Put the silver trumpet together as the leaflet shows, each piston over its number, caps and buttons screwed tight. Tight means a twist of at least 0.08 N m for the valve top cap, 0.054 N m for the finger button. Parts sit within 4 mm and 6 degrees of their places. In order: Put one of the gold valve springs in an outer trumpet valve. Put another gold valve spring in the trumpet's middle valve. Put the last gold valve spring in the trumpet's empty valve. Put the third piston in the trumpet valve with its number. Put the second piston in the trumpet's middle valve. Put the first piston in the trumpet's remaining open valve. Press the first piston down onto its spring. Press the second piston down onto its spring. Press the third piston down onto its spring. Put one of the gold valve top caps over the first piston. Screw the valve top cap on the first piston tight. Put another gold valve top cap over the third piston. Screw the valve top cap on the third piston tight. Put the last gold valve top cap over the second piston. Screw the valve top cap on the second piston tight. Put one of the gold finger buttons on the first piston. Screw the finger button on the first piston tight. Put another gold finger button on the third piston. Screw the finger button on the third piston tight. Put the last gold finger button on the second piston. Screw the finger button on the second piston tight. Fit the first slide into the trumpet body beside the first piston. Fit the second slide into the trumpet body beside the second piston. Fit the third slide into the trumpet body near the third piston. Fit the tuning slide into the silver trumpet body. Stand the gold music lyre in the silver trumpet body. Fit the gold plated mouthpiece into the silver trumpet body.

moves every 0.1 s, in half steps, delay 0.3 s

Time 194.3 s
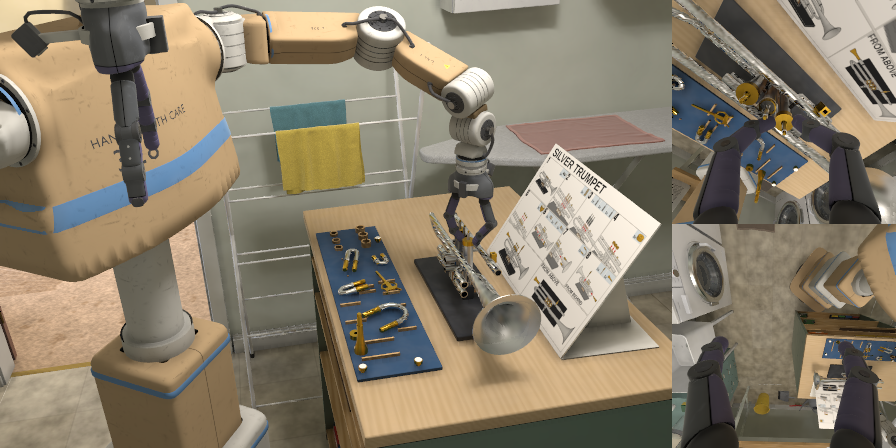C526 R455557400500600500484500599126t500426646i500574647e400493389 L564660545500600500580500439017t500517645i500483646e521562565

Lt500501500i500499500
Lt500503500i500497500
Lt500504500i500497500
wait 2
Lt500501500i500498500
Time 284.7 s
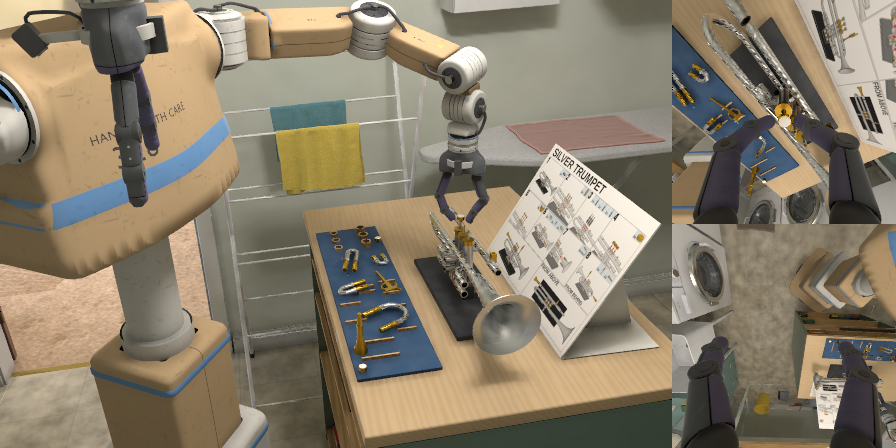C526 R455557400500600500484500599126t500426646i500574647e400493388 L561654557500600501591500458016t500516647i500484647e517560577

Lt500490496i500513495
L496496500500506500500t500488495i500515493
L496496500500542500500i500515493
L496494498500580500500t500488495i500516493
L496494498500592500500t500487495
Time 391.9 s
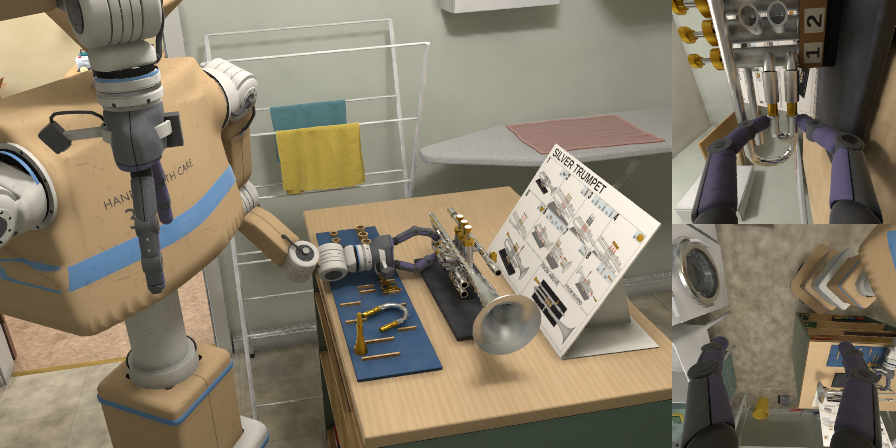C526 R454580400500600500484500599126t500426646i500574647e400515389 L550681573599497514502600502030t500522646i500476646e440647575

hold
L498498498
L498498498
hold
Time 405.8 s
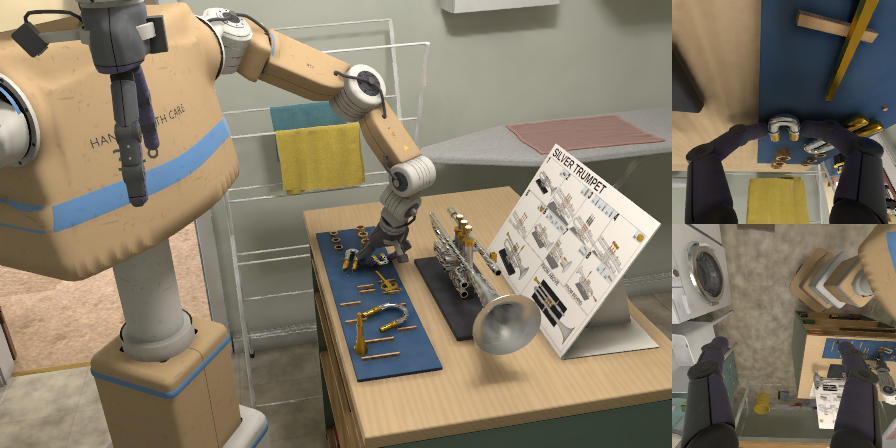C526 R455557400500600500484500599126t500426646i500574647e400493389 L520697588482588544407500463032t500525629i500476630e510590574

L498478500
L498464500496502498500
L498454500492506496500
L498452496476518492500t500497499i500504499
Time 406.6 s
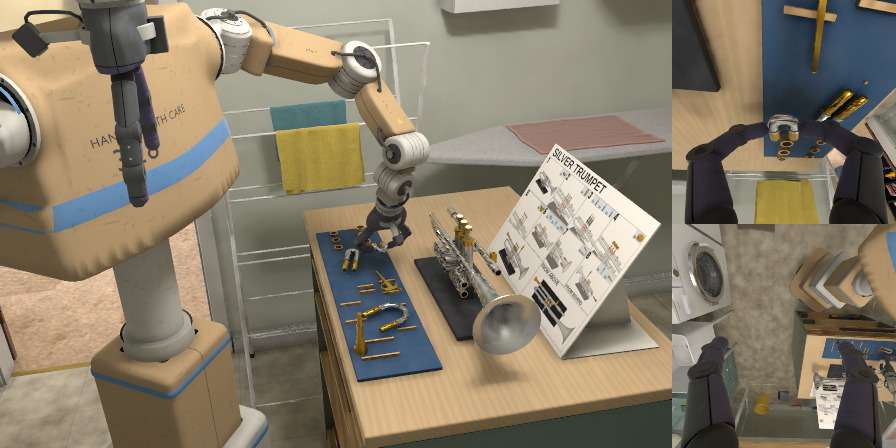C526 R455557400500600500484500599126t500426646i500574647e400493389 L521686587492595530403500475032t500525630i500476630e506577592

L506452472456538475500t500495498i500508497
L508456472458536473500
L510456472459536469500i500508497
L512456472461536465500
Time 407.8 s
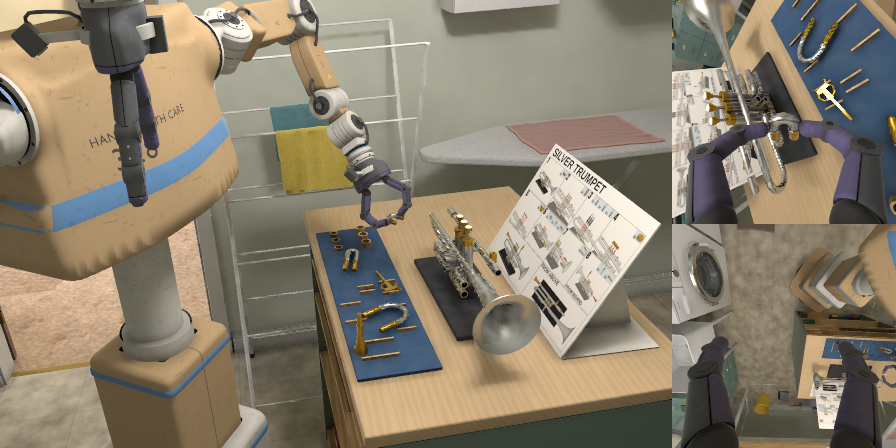C526 R455557400500600500484500599126t500426646i500574647e400493389 L529659567544566439432569525031t500524630i500476630e479560618

L513472460471520446500e521602462
L513476458471516446500e499620458
L511480458471512446500e477632450
L507486464475506456500e461616455
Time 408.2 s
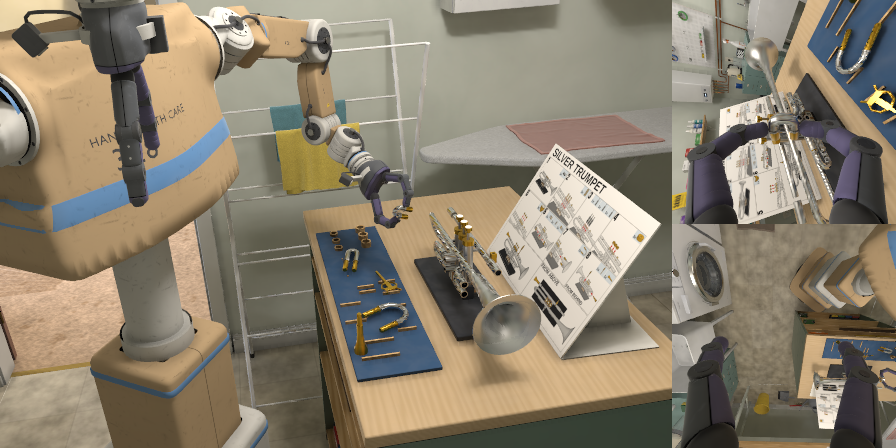C526 R455557400500600500484500599126t500426646i500574647e400493389 L534651558550528418471594515031t500524630i500476630e486576611

L504496476483502468500e455592461
L502498490492498484500t500496499i500507498e470552477
Lt500497499i500504498e488518492
Lt500498500i500503499
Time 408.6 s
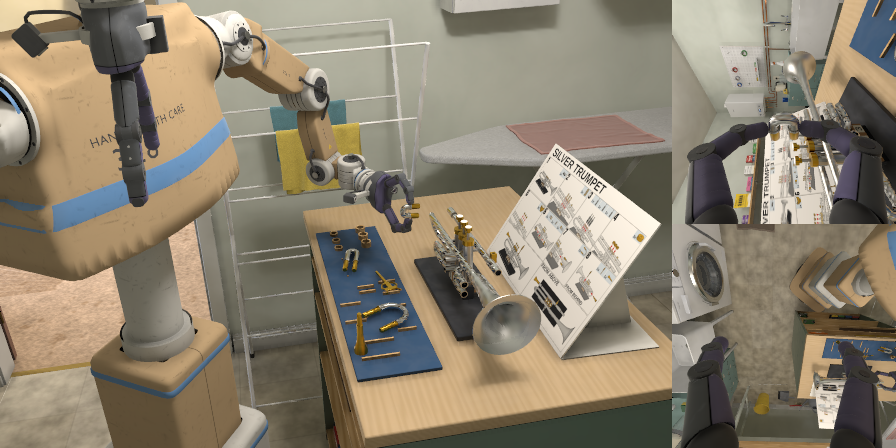C526 R455557400500600500483500599126t500426646i500574647e400493389 L536649552550502413498600501031t500524630i500476630e479599603

L498498498
Li500504499
Lt500497499
R496502498 L496500498e498504502
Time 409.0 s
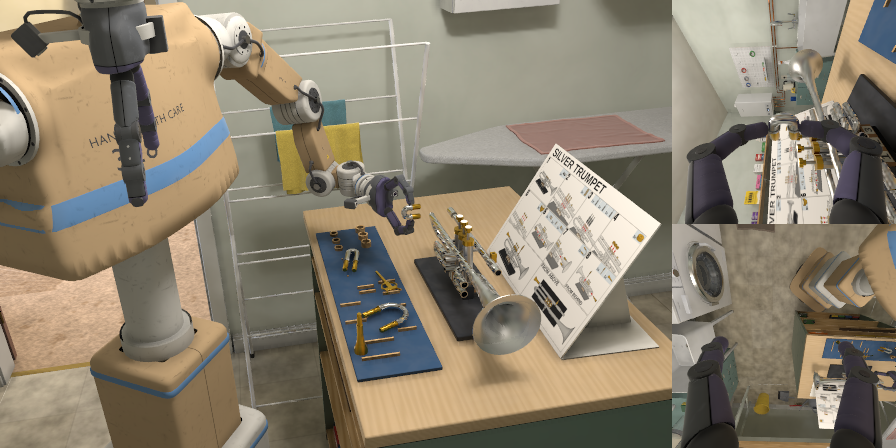C526 R455557400500600500484500599126t500426646i500574647e400493389 L536649552551500414499600500032t500525630i500476630e478601602

R496514498e502516502 L496512500e490512510
R496530498e502532502 L498530500e482526516
R496542500e504544498 L498542498e480538512
R496552500e504548492 L498550500e478550506
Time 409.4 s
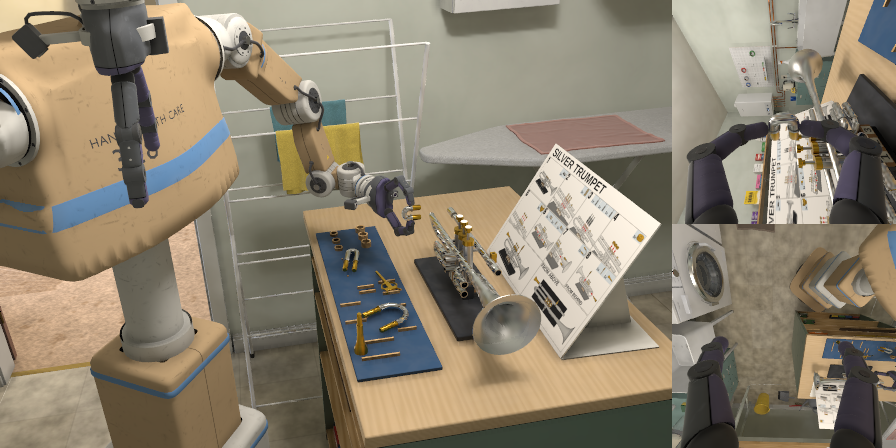C526 R455559400500600500484500599126t500426646i500574647e400495389 L536650552551500414499600500032t500525630i500476630e476602602

R496550498e502546494 L498546500e482546504
R496542498e502542498 L496542498e488540508
R496536500e502540502 L496536498e490534510
R496538500e502540502 L498536500e488534510
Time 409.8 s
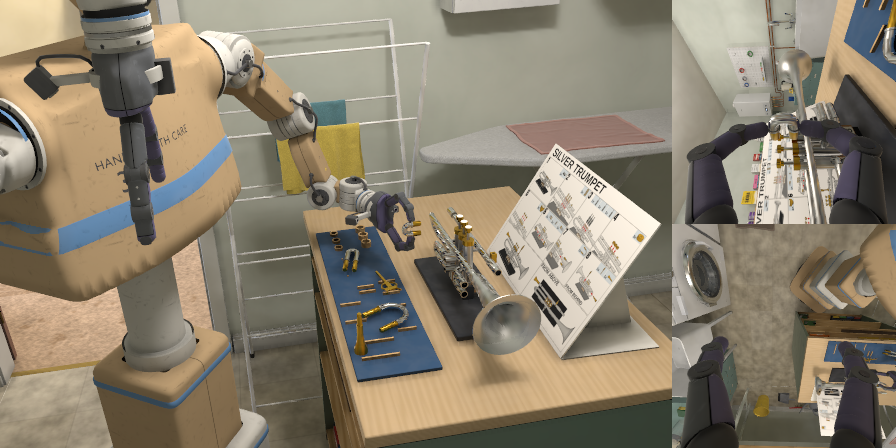C526 R455570400500600500484500599126t500426646i500574647e400504388 L536661552551500414499600500032t500525630i500476630e472612604

R496536500e502540504 L498534500e488534512
R496526498e502534512 L496524500e488524518
Le488510514
L498498500
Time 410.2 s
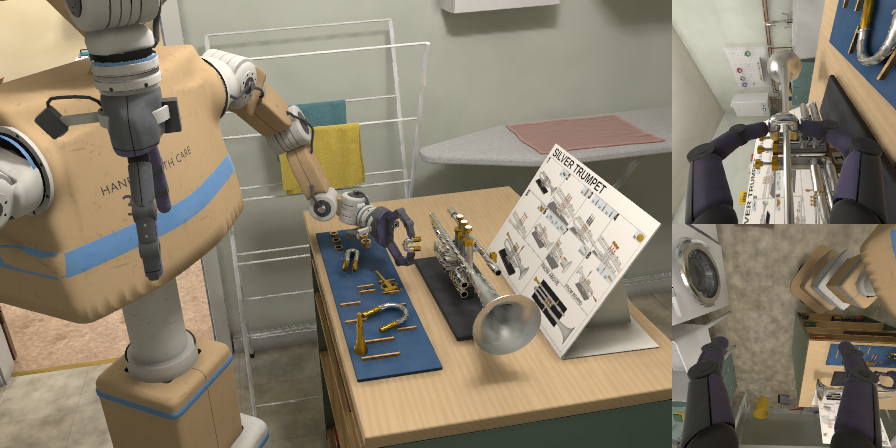C526 R454578400500600500484500599126t500426646i500574647e400513388 L536670552551500414499600500032t500525630i500476630e469619606

hold
L498498498
hold
L500500498
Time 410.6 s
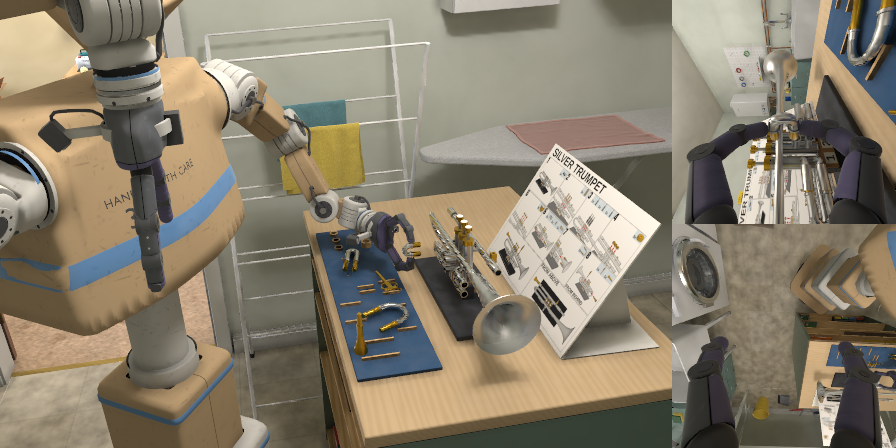C526 R454579400500600500484500599126t500426646i500574647e400515389 L536671552551500414499600500032t500525630i500476630e468620608

L508510500i500505498
L520520496
L536528483502500498500
L546528473t500496498
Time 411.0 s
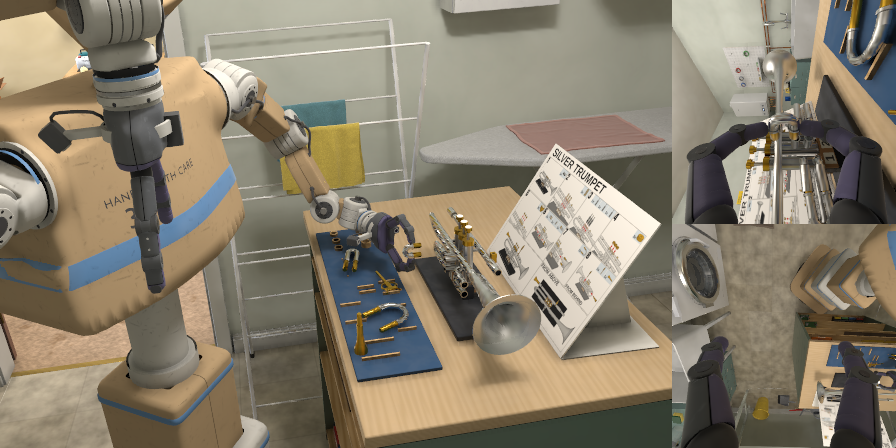C526 R454579400500600500484500599126t500426646i500574647e400515389 L537672552551500414499600500032t500525630i500476630e468622607

L538518475
L522506484i500506498
L508500492
L502498498t500497499i500505499
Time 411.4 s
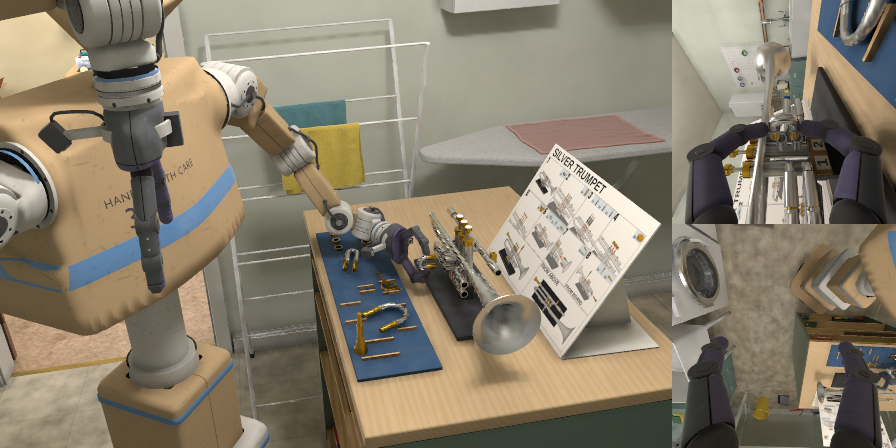C526 R455580400500600500484500599126t500426646i500574647e400515389 L546678547551500414500600500032t500524630i500476630e473629598

L500498500
hold
hold
L498496498
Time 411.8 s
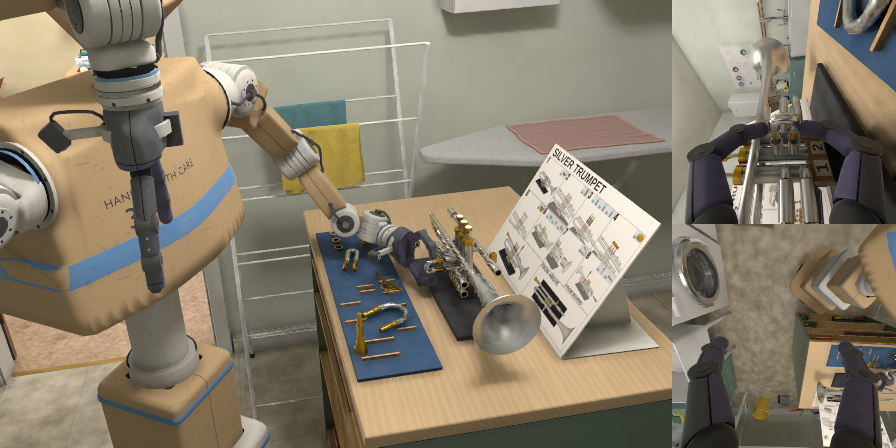C526 R454579400500600500484500599126t500426646i500574647e400515389 L548678547551500414500600501032t500524630i500476631e474630597

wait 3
L498496502498502498500
L500498504496504498500
L504498502
L506496500
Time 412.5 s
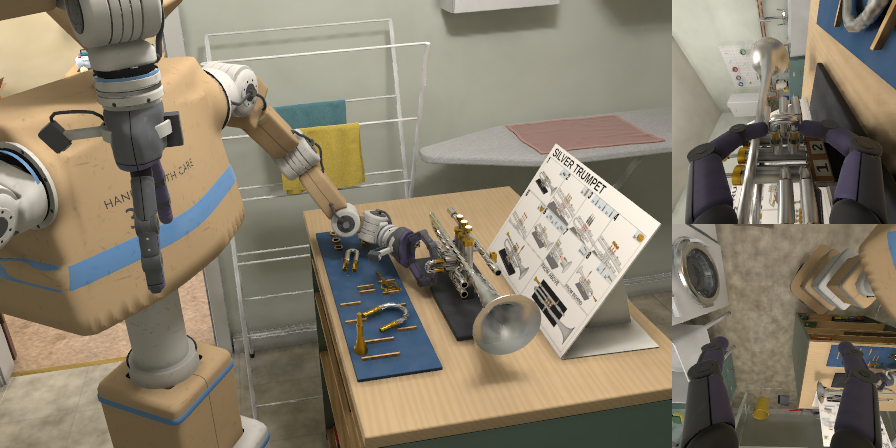C526 R454579400500600500484500599126t500426646i500574647e400515389 L548678547551500414501600500032t500524630i500476631e474630597

L508496502
L508496502
L510496500
L508496500t500498499i500504498
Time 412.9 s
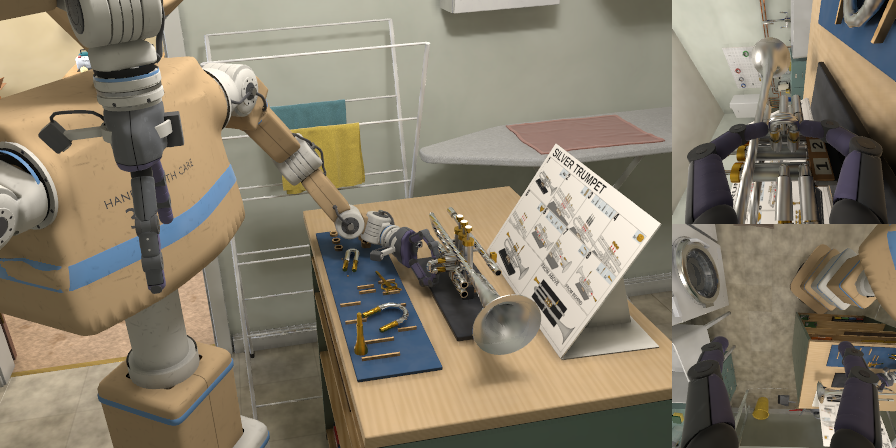C526 R455580400500600500484500599126t500426646i500574647e400515389 L549678547550499413501600499032t500524630i500476631e475632594

L504496500t500499500i500501500
Lt500501500i500499500
Lt500503500i500497500
Lt500505500i500495500
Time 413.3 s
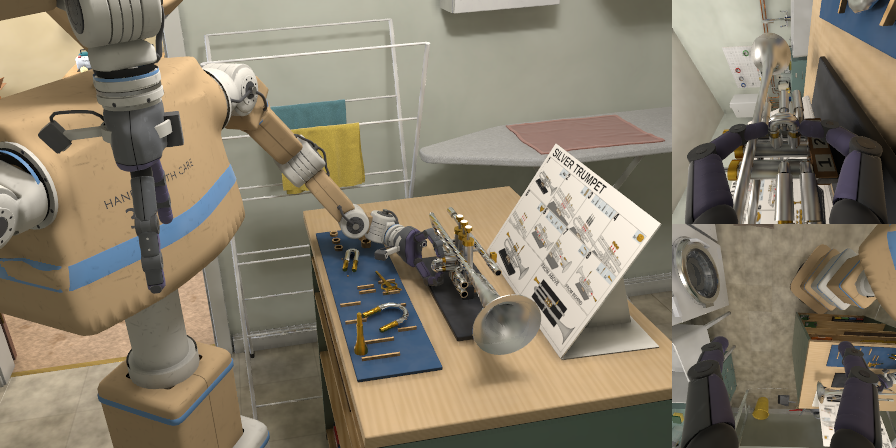C526 R455580400500600500484500599126t500426646i500574647e400515389 L552678548550499413501600499032t500525630i500476631e477632593

Lt500506500i500495500
Lt500505500i500497500
Lt500505500
hold
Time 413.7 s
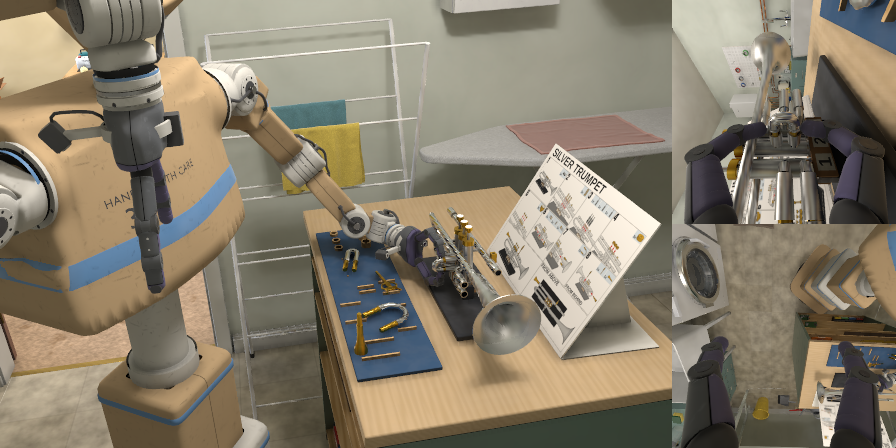C526 R454580400500600500484500599126t500426646i500574647e400515389 L552678548550498413501600499041t500529630i500471631e477632593

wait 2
L492502500
L488502500
L482502498t500502499
L480502496t500497500i500505500
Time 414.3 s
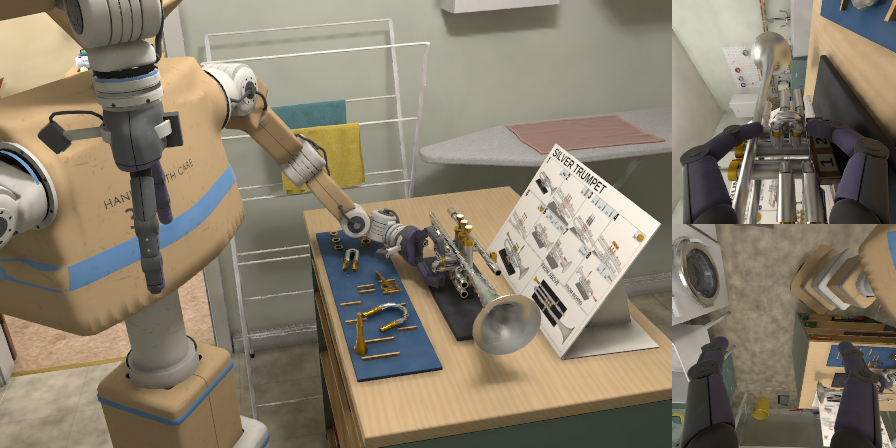C526 R454580400500600500484500599126t500426646i500574647e400515389 L552678547550499413501600499045t500531630i500470631e477632593

L482502498t500493500
L486498498i500505500
Lt500495500i500505500
L498496498i500505500
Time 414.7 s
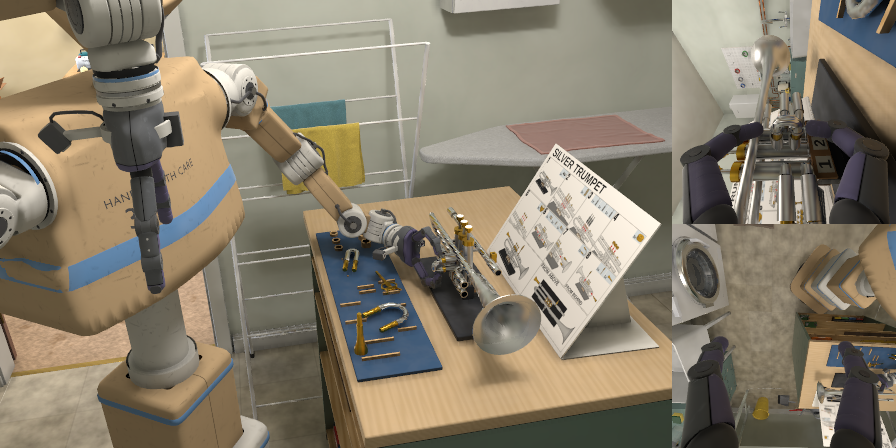C526 R454580400500600500484500599126t500426646i500574647e400515389 L549679547550499413501600500041t500530630i500472631e475631595

L500496498t500498500
L502496500t500498500
L504496500t500501500
L506494500t500499499i500505498
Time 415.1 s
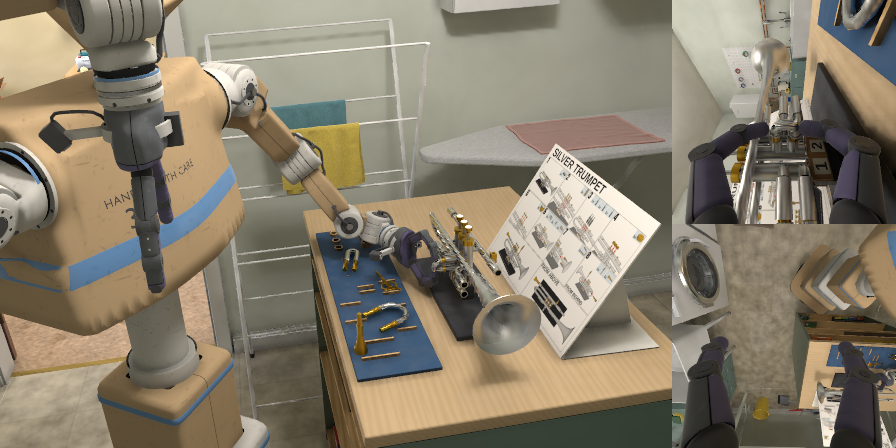C526 R455580400500600500484500599126t500426646i500574647e400515389 L548679547550499413501600499028t500523630i500479631e475631595

L506496500t500496498i500509496
L504496500t500495498i500510496
L504496500i500509496
Lt500495498i500510496
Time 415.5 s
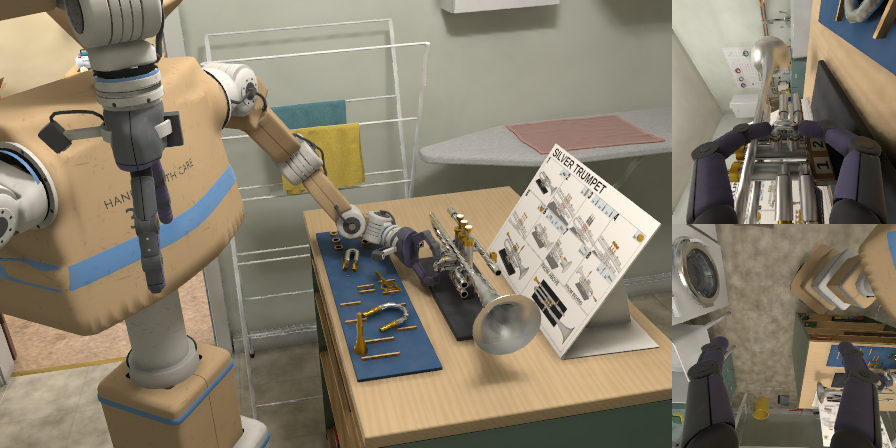C526 R454580400500600500484500599126t500426646i500574647e400515389 L550678547549498413501600499026t500523630i500480630e476632594

Li500508497
R498498500 Lt500496498i500507497
Lt500497499i500506498
hold
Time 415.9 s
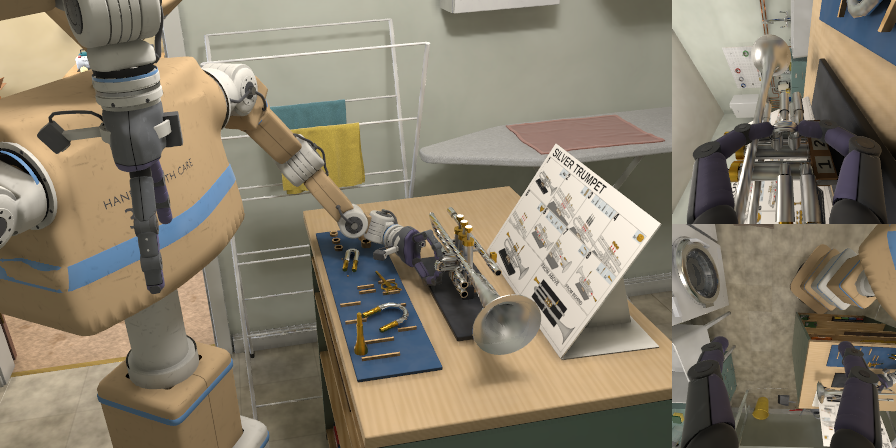C526 R454580400500600500484500599126t500426646i500574647e400515389 L550678547549499413501600499025t500523630i500481630e476632594

Lt500498499i500505498
L498498500i500504498
Lt500499499i500503499
Lt500499500i500501500
L496498500t500501500i500499500
Lt500503500i500498500
hold
Lt500501500
Lt500502500i500497500
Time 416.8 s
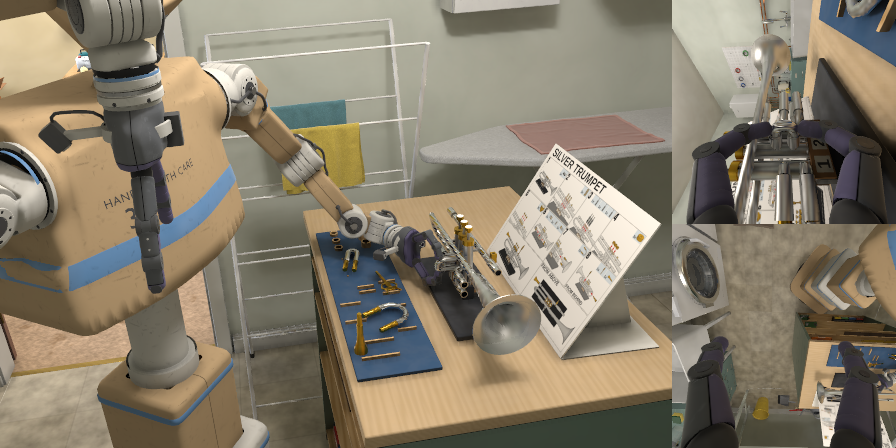C526 R455580400500600500484500599126t500426646i500574647e400515389 L550679547550499413501600499027t500523630i500479631e476632594

Lt500503500
hold
hold
Lt500507500i500495500
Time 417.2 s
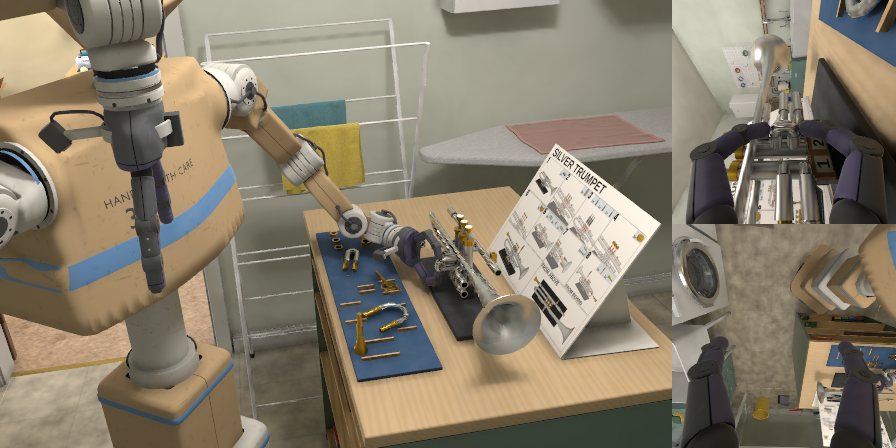C526 R455579400500600500484500599126t500426646i500574647e400515389 L550678547550499413501600499032t500525630i500476631e476632594

Lt500508501i500495500
Lt500508501
hold
L496502502
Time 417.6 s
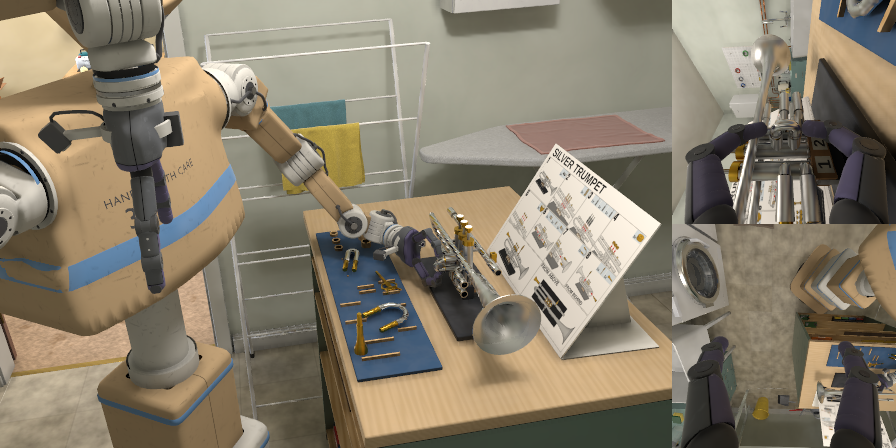C526 R454579400500600500484500599126t500426646i500574647e400515389 L550678547550499413501600499040t500529630i500472631e476631594

Lt500503499
L494502502
L486502500
L478502500
L476498502t500502500
L478492506t500498500i500499500
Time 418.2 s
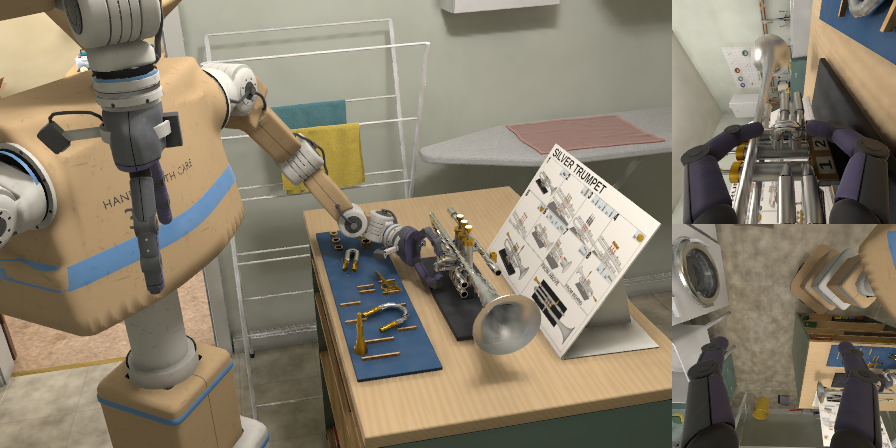C526 R454580400500600500484500599126t500426646i500574647e400515389 L550678547550499413501600499045t500532630i500471631e476631595

L476492512500502498500t500497500
L474490520504504496500
L469490535518508488500
L461494547534514477500
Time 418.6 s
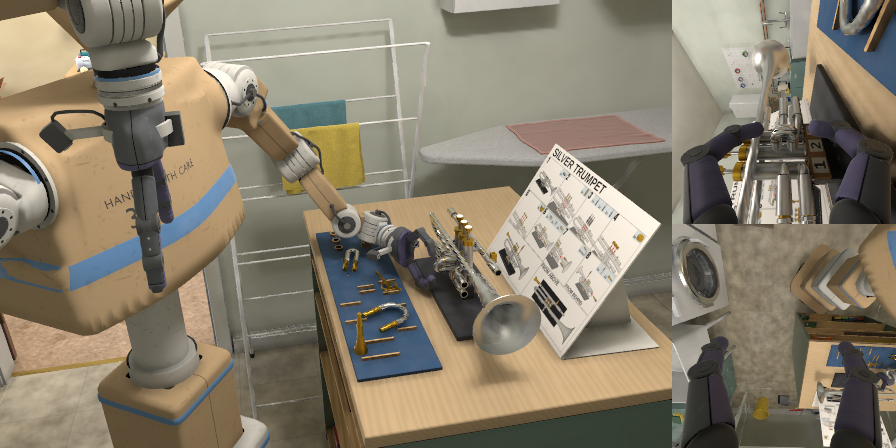C526 R455579400500600500484500599126t500426646i500574647e400515389 L546678548550499413501600499046t500533630i500470631e473630597

L455494553544520473500
L455494551548522473500
L457492545548524475500
L457492541548526475500
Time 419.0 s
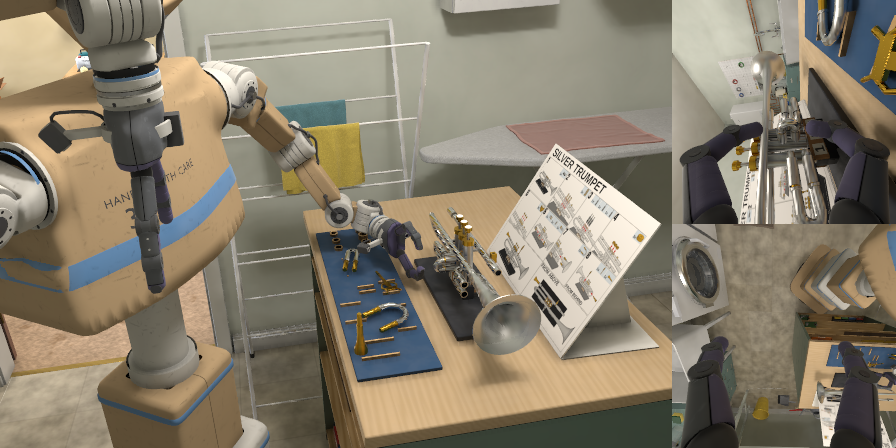C526 R455579400500600500484500599126t500426646i500574647e400515389 L539678557543509410513598516045t500531630i500470631e472621606

L461494537546528477500
L463494537546530477500
L461494537548532477500
L461496535546532479500
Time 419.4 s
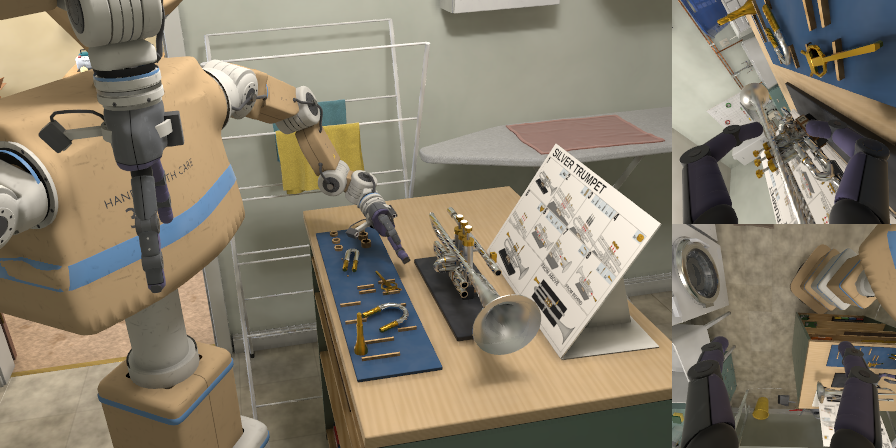C526 R455579400500600500484500599126t500426646i500574647e400515389 L530678566531534411535583544045t500531630i500470631e478601614

L463494533546534481500
L464496529544536483500
L466496527544538483500
L466498527542540483500
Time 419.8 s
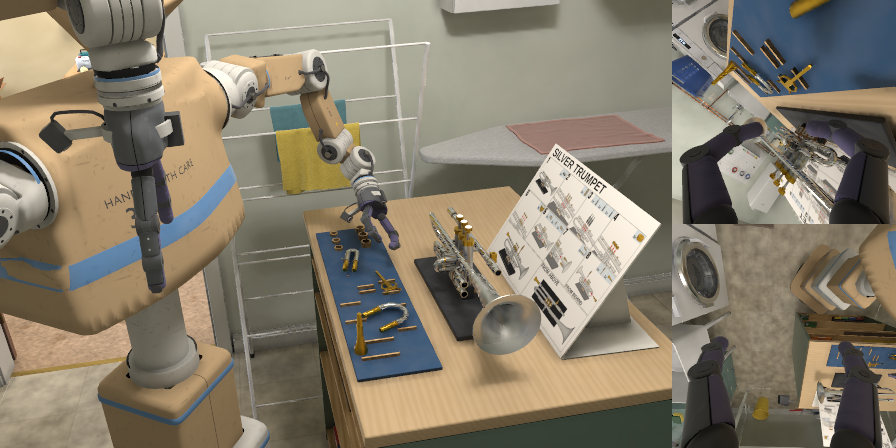C526 R455580400500600500484500599126t500426646i500574647e400515389 L521678576518562424561553558045t500531630i500470631e482581616

L468500527542542485500
L468500525542542487500
L470502522540542489500
L472504520538544491500
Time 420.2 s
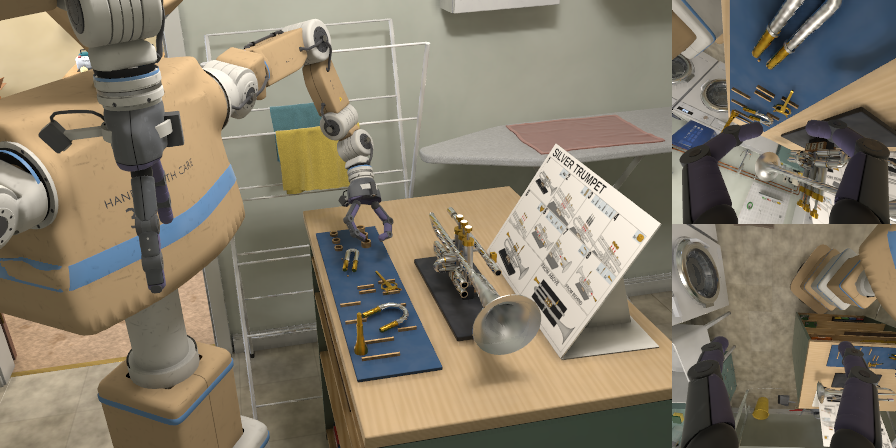C526 R455580400500600500484500599126t500426646i500574647e400515389 L514679582508582443582527550045t500531630i500470631e485567614

L472506518538546493500
L474508516538546495500
L478512512536546499500
L480514510532546501500
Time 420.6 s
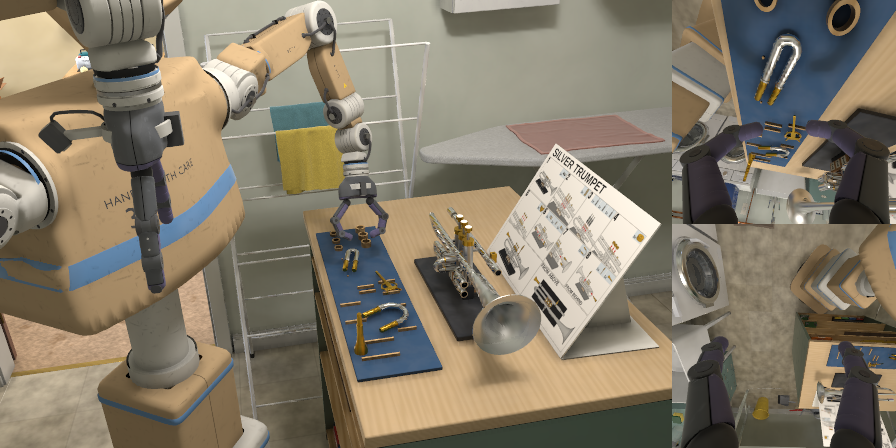C526 R455580400500600500484500599126t500426646i500574647e400515389 L508681587500593464595511529045t500531630i500470631e489560609

L486512506526536502500
L492510500518524502500
L496506498510514500500
hold
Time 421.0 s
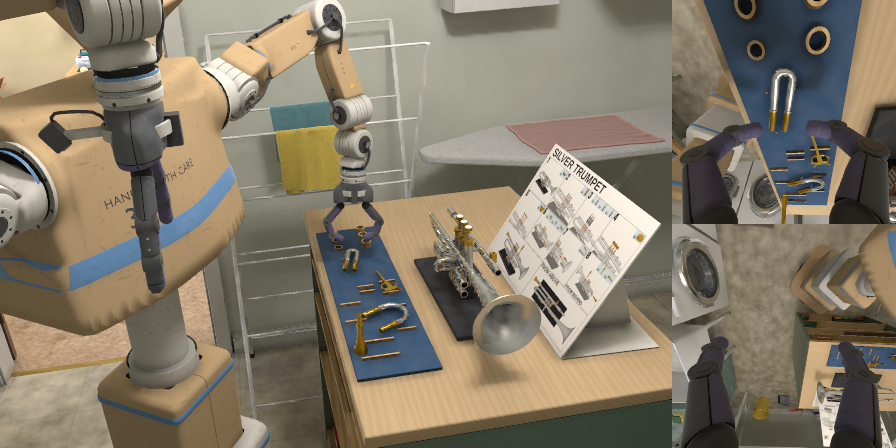C526 R455580400500600500484500599126t500426646i500574647e400515389 L504684590493599490600506498045t500531630i500470631e494561606

L496498500
L496498500500500502500
hold
L498496498500500500500
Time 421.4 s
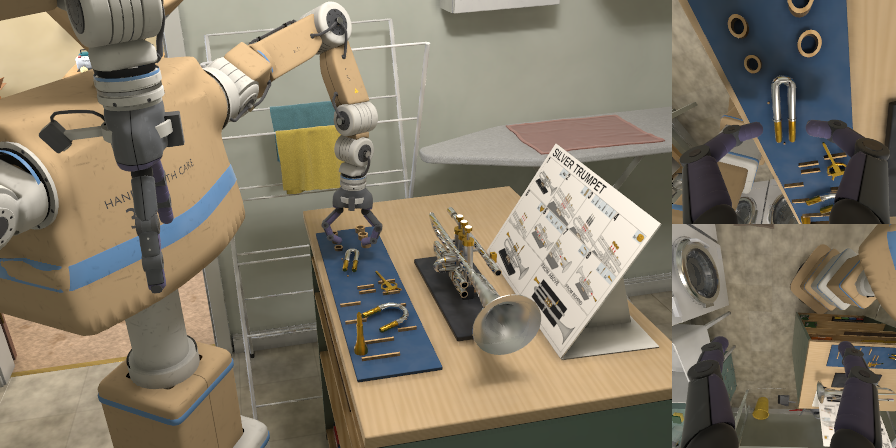C526 R455579400500600500484500599126t500426646i500574647e400515389 L504686591493600497599507489045t500531630i500470631e495563606

hold
hold
hold
L496512500500500496500
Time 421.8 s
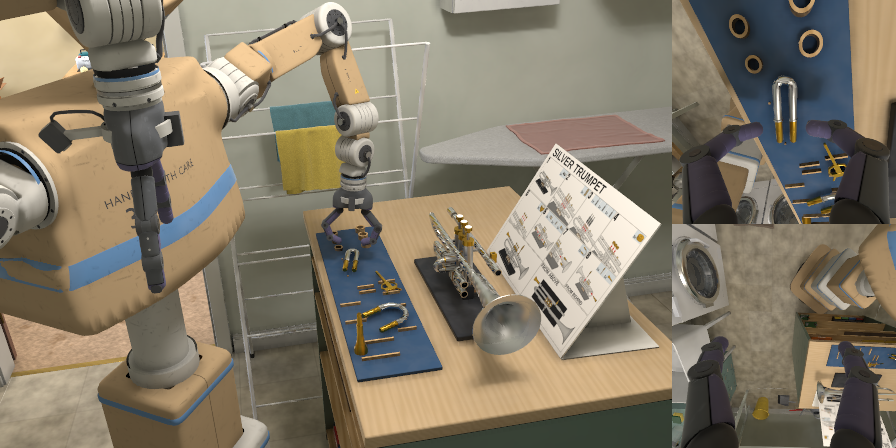C526 R455579400500600500484500599126t500426646i500574647e400515389 L504686591492600497599508489045t500531630i500470631e495563606

L496526498500500494500
L496532498500500494500
L496530500500500494500
L496528498
L498522498
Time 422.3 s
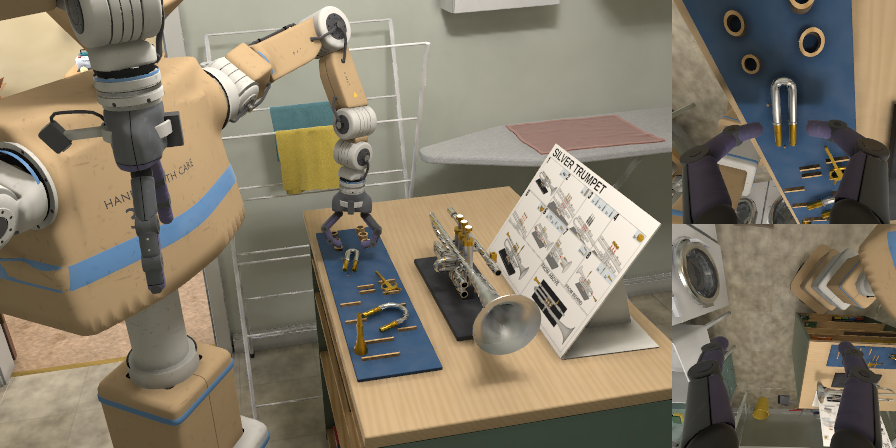C526 R455579400500600500484500599126t500426646i500574647e400515389 L504690591494600497599505489045t500531630i500470631e493569608

L496516500
L496508500e496516504
L498502500
hold
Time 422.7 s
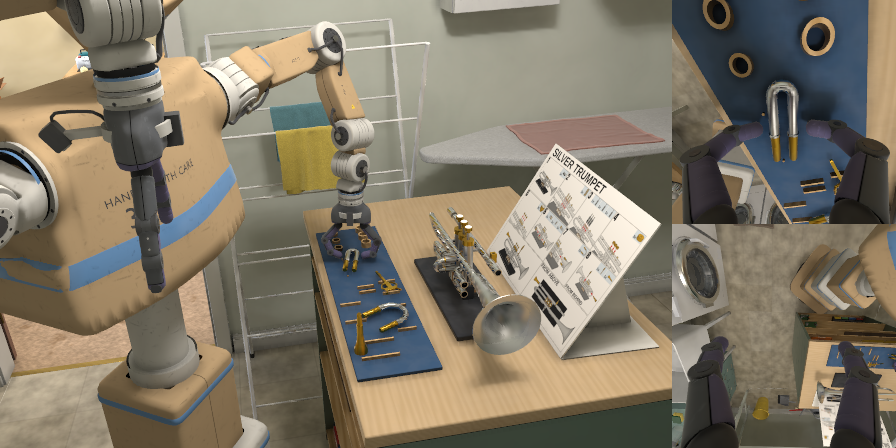C526 R455579400500600500484500599126t500426646i500574647e400515389 L503696590496600497599503489045t500531630i500470631e490576611

hold
Lt500493500i500505499
hold
Lt500494500i500505500
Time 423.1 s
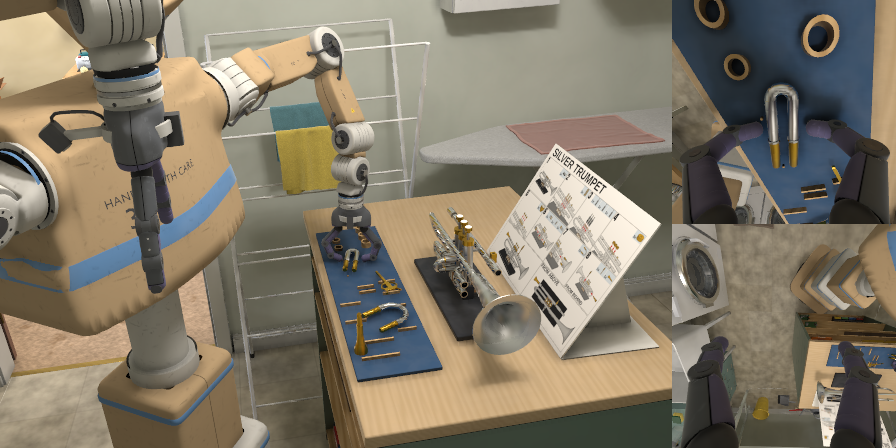C526 R455579400500600500484500599126t500426646i500574647e400515389 L504697591496600497599503489045t500531630i500470631e490577611

Lt500497500i500505500
Lt500498500i500505500
Lt500498500i500505500
Lt500501499i500502499
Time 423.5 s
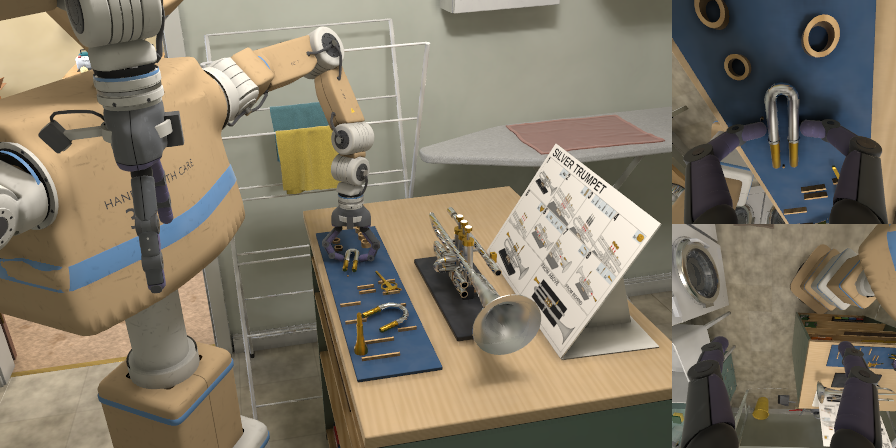C526 R455579400500600500484500599126t500426646i500574647e400515389 L503697591497600497599503489033t500524630i500475630e490577611

Lt500499499i500505498
Lt500497498i500508496
Lt500496498
Lt500493498i500509497
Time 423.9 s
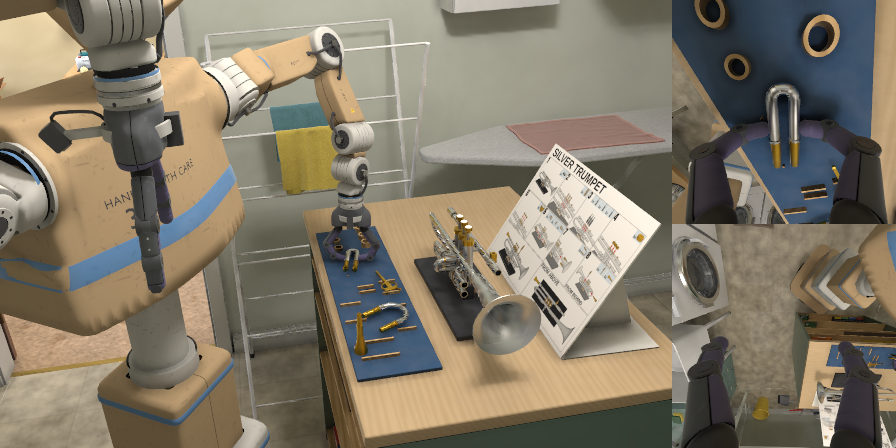C526 R455579400500600500484500599126t500426646i500574647e400515389 L504697591497600497599503489030t500524630i500478630e490577611

hold
hold
hold
hold
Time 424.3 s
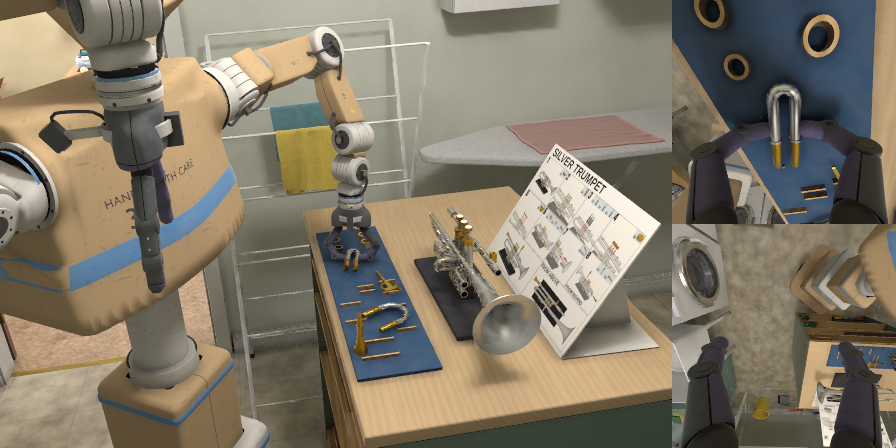C526 R455579400500600500484500599126t500426646i500574647e400515389 L504697591497600497599503489028t500523630i500479630e490577611

Le484512508
Re504500498 Le474520516
hold
Re504502504 L496498498e484516510
Le486516510
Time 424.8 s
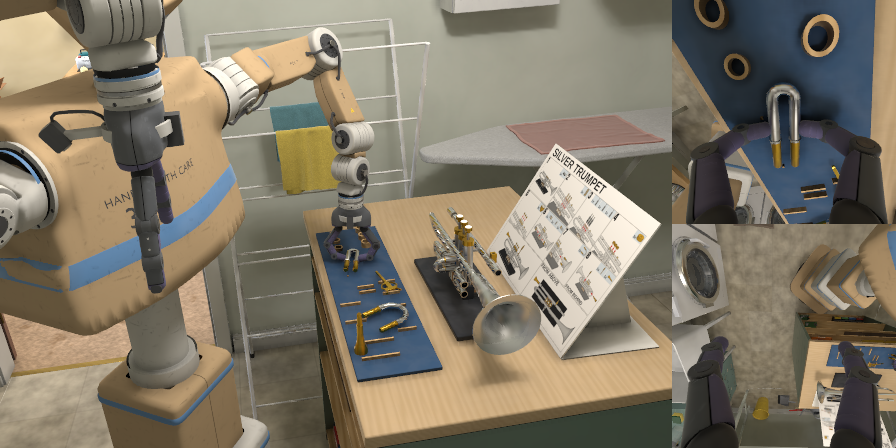C526 R455579400500600500484500599126t500426646i500574647e400515389 L504697591497600497599503489028t500523630i500479630e488578613

hold
Re502500500 Le492510504
hold
hold
